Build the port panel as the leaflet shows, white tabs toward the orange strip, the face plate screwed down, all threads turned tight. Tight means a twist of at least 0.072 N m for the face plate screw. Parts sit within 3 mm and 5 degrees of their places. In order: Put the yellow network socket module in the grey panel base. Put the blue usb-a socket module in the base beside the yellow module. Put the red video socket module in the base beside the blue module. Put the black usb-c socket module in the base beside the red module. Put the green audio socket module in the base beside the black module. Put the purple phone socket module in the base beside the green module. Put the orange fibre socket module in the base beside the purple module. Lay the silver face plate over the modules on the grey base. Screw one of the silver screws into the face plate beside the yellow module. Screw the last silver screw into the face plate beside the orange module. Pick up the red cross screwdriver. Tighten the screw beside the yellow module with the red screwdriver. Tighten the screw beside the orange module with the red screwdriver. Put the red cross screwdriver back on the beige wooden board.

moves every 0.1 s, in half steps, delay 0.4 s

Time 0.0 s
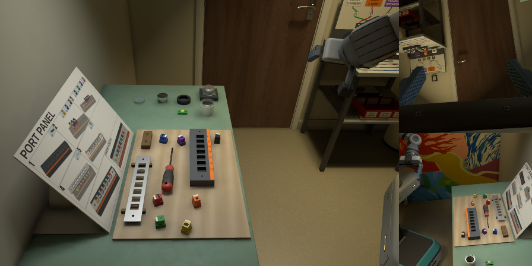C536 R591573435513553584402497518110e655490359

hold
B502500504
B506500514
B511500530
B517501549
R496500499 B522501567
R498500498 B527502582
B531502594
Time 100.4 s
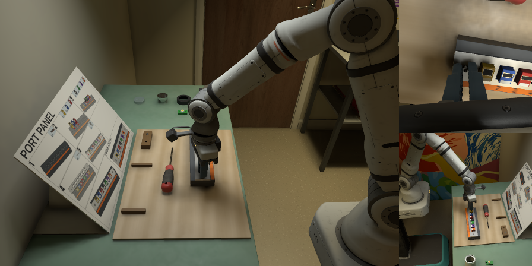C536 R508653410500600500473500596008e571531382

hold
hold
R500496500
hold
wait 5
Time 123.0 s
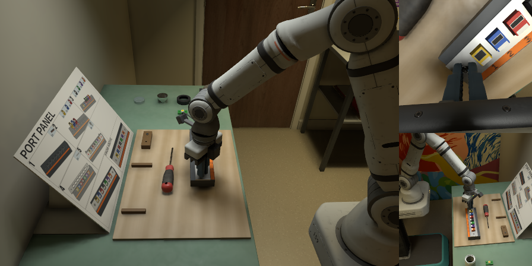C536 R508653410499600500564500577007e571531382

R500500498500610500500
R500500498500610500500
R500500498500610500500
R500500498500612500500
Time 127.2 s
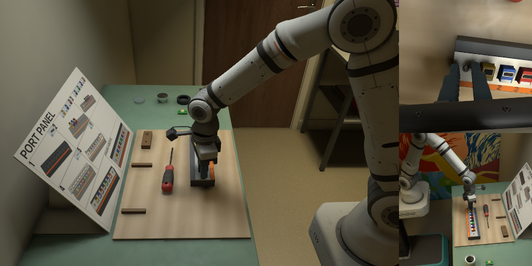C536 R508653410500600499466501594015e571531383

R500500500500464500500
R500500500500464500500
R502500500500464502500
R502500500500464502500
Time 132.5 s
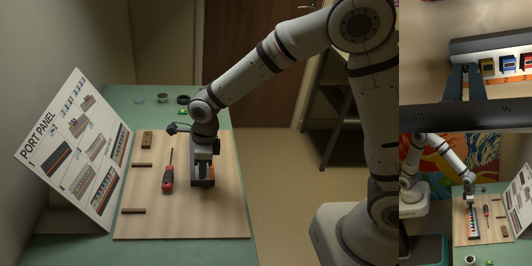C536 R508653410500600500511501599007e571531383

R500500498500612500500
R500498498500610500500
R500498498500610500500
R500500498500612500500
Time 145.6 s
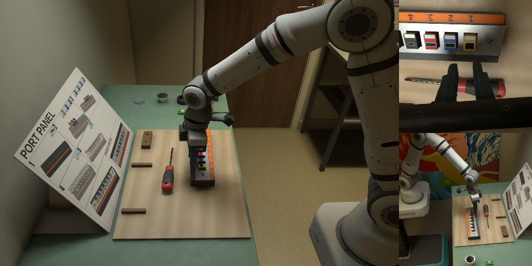C536 R499646420491600505523507403022e571531384

R434512572509426489500
R438518571504428482500
R439520567501426480500
R441520565499428480500
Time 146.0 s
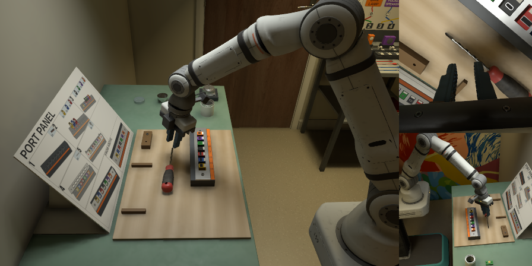C536 R482645437482598510572520434022e563537391

R443518565496432481500
R452516556496440485500
R465512540497456490500
R479504521499474496500
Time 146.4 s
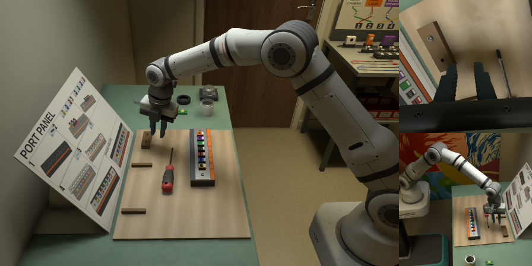C536 R469648451490599504598510481022e550553402

R491500509
R497500504500498500500
hold
hold
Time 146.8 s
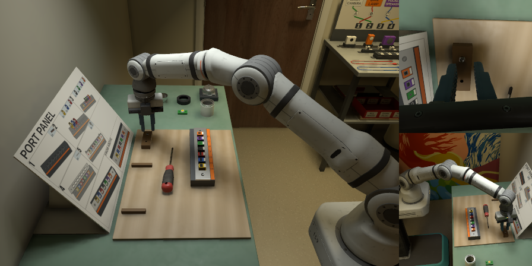C536 R460652462500600500598500519022e538576412

R500504500500500500497
R500508500
R500518500
R502524498500500500496
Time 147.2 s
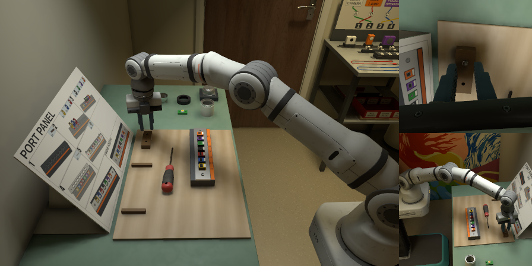C536 R459652462500600500598500522022e537580413

R502522498
R502514500
R500506500
hold
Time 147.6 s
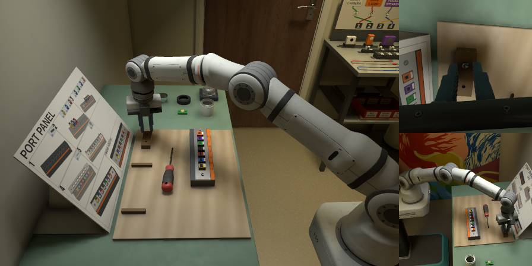C536 R459654462500600500598500522017e537580413

R500500500500500500483
hold
hold
hold
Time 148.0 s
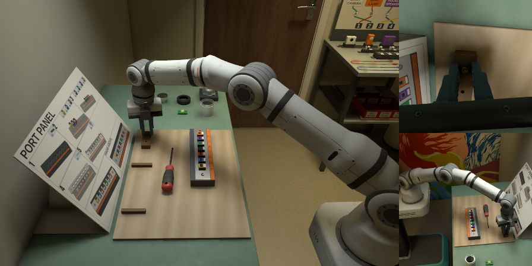C536 R459657462500600500598500522017e536581413

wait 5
R502502500
hold
hold
R502494500
R502484500500496500500
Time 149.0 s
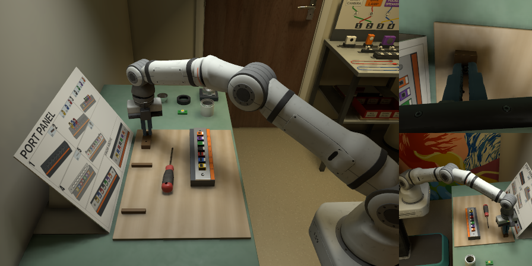C536 R459657462500600500598500522007e536581413

R508466501500480500500
R514452500500464500500
R524450501500444500500
R528458502500426500500
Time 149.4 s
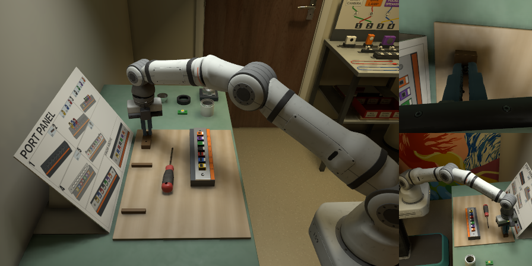C536 R459657462500600500598500522007e537581413

R534474502498418500500
R540488503498416500500
R542498502500414500500
R542500502500414500500
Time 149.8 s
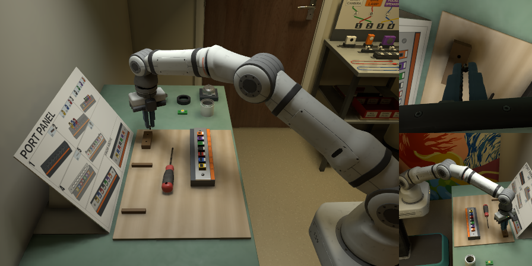C536 R463648463500600500586500552007e539575412

R542498502500414500500
R542498503500416500500
R540498501500416500500
R540500501500414498500
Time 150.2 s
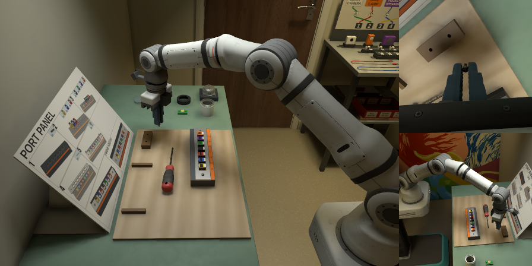C536 R471645463500600500540500592007e545566412

R542500502498414498500
R542500502498414500500
R542500502500414500500
R542498502500414500500
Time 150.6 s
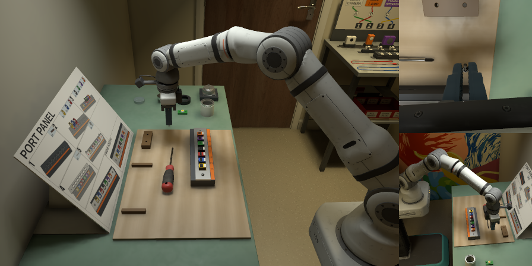C536 R480645464499600500479500598007e550559411

R542498503500416500500
R542498503498416500500
R540500501498414500500
R540500501500414500500
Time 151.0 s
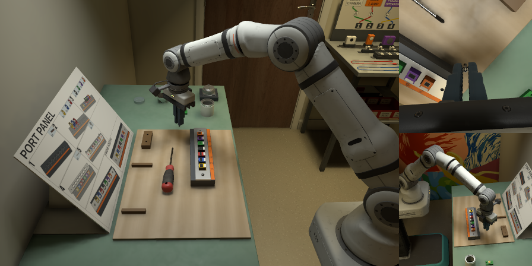C536 R489646464500600500425500566007e555553410

R542500502500416500500
R540500501500420500500
R532508502498434500500
R522516503498450500500
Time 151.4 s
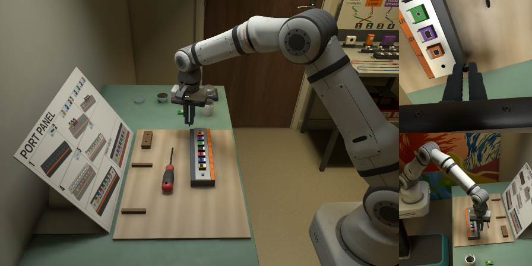C536 R497645465500600500401500510007e560549410

R512518502500472500500
R504516499500490500500
hold
R500502500500500500500
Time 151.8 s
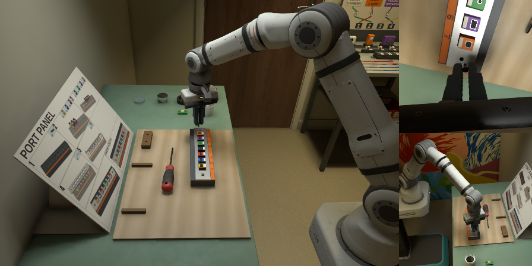C536 R505646465500600500409500459007e565545409

hold
hold
R500500500
R500504500
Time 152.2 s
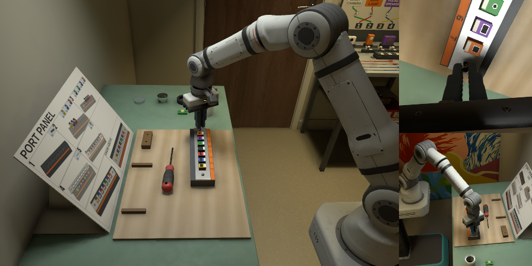C536 R506649465500600500413500451007e565545410

R500506500
R500508502
R500508500
R500508500
R500508500
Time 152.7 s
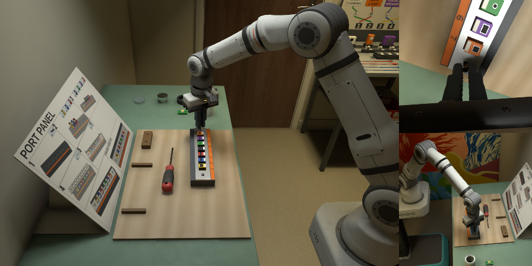C536 R506649465500600500413500451007e565545410

R500508500
R500508500
R500500500
hold
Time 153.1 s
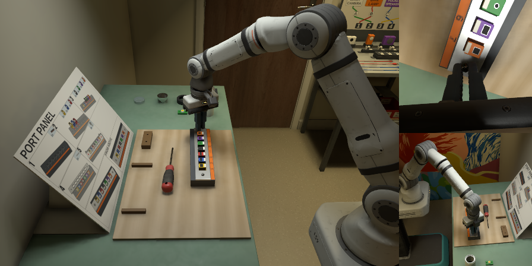C536 R506651465500600500413500451007e564546410

hold
hold
hold
hold
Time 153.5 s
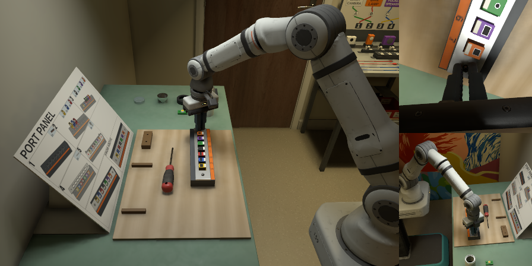C536 R506652465500600500413500451007e564546411

R500500500500544500500
R500500500500590500500
R500500500502610500500
R500500500502610500500
R500500500500610500500
R500500500500610500500
R500500500500612500500
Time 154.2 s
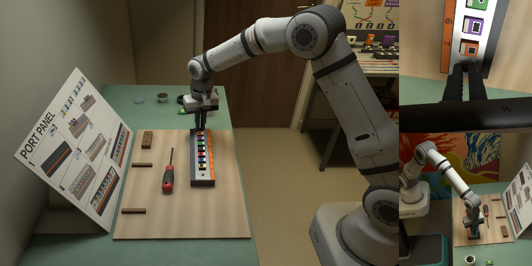C536 R506652465500600499402500481007e564546411

R500500500500612498500
R500500500500610498500
R500500500500610500500
R500500500500612500500
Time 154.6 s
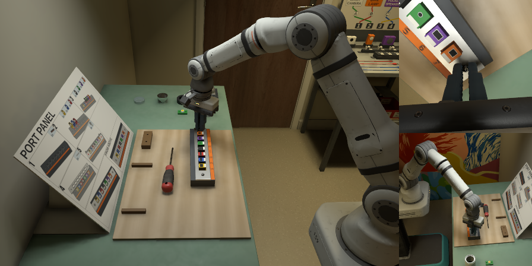C536 R506652465500600500418500557007e564546410

R500500500500612500500
R500500500502610498500
R500500500502610498500
R500500500500612500500
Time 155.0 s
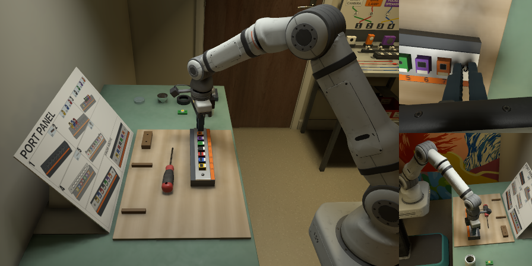C536 R506652465500600500485500599007e564546411

R500500500500612500500
R500500500500612500500
R500500500502612500500
R500500500502612500500
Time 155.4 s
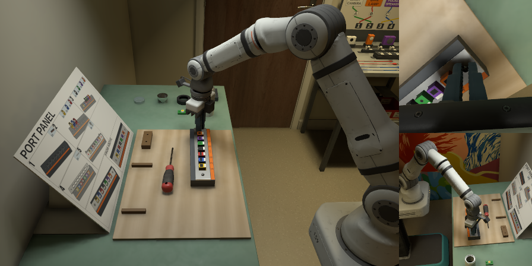C536 R506652465500600500561500579007e564546410

R500500500500610500500
R500500500500610500500
R500500500500612500500
R500500500500612498500
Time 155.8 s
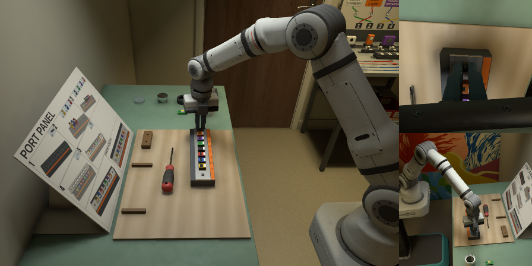C536 R506652465500600500600500509007e564546411

R500500500500610498500
R500500500502610500500
R500500500502612500500
R500500500500612500500
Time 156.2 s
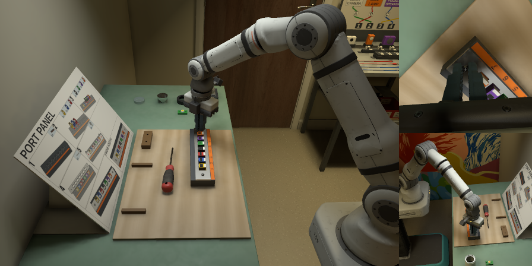C536 R506652465500600500575500434007e564546411

R500500500500604500500
R500500500500566500500
R500500500500526500500
hold
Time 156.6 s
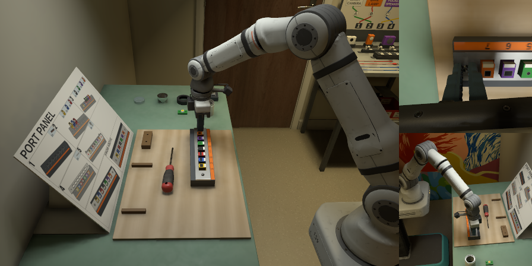C536 R506652465500600500504500400007e564546410

hold
R500500500500500500510
R500500500500500500507
hold
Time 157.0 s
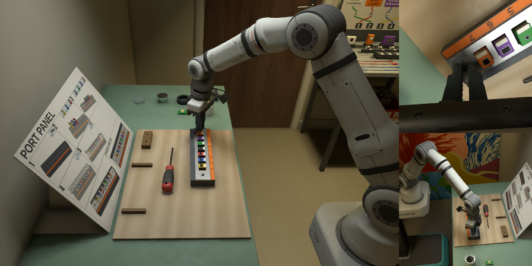C536 R506652465500600500455499411007e564546411

hold
R500500500500492500500
R500500500500454500500
R500500500500414500500
R500500500500394500500
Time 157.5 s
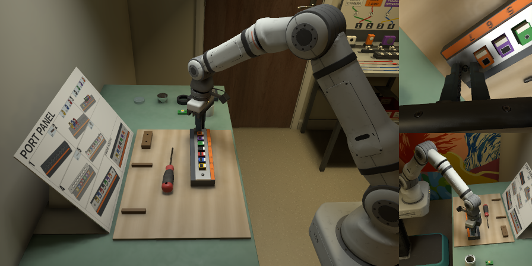C536 R506652465500600500455499411015e564546411

R500500500500390500500
R500500500500388500500
R500500500498388500500
R502498500498388500500
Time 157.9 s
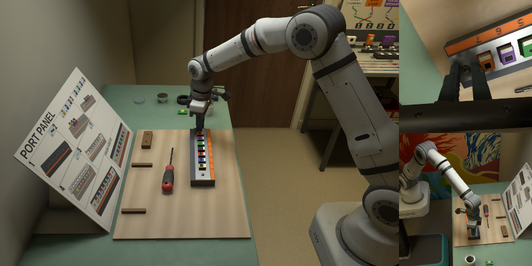C536 R506652465500600500485500401014e564546411

R502500500498390502500
R500500500500390502500
R500500500500388500500
R500498500500388500500
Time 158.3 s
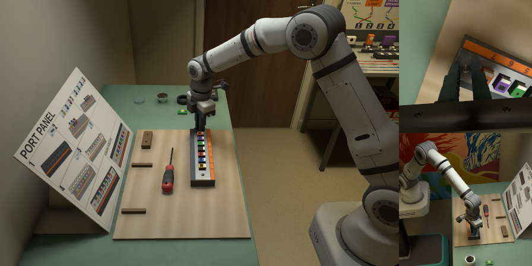C536 R506652465500600500562500421014e564547411

R500500500500388500500
R500500500500390500500
R500500500498390500500
R500498500498388500500
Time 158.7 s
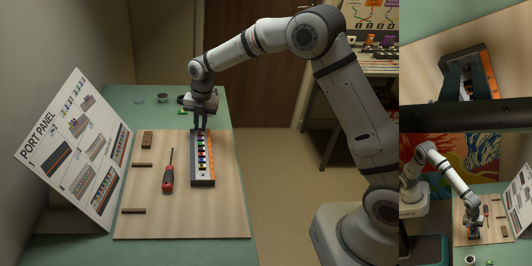C536 R506652465500600500600500490014e564546411

R500500500500388500500
R500500500500388500500
R500500500500388500500
R500500500498390500500
